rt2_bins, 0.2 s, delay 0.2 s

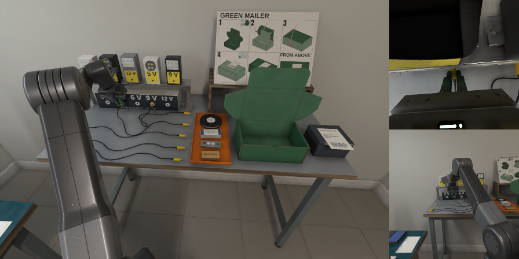R 721 -406 45, 26 -32 -91, -77 -63 0, 10. Base. Head -47 39. Camera -109 -64 536, 53 -57 -63, -73 -68 0

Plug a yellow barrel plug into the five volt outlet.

0 128 128 128 128 128 128 175 128 128 128 128 128
